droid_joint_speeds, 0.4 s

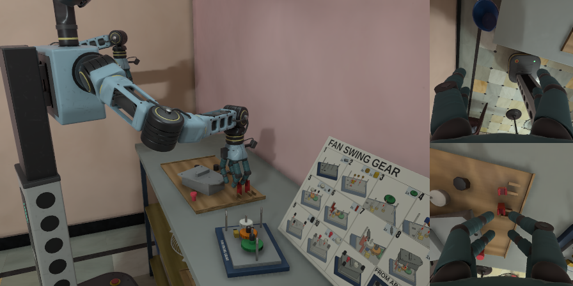R joints 17 65 -27 100 65 -87 110, 425 -398 69, 0 0 -100, 1 -100 0, 22, tips 19 -19 131, 19 19 131, -19 19 131, -19 -19 131. L joints 114 89 -96 129 -78 103 -48, 342 334 297, 0 0 -100, 0 -100 0, 112, tips 19 66 131, 19 -66 131, -19 -66 131, -19 66 131. Torso joints 743. Base. Camera -240 -1246 555, 54 78 -31, 82 -57 -1

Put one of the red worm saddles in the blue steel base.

[0.00, -0.02, -0.01, -0.02, -0.02, 0.02, -0.01, 0.80, 0.000, 0.000, 0.000, 0.000, 0.000, 0.000, 0.000, 0.000, 0.000, 0.000, 0.000, 0.000, 0.00, 0.00, 0.00, 0.00, 0.00, 0.00, 0.00, 0.00, 0.000, 0.000, 0.000, 0.000, 0.000, 0.000, 0.000, 0.000, 0.000, 0.000, 0.000, 0.000, 0.000, 0.000, 0.000, 0.000]
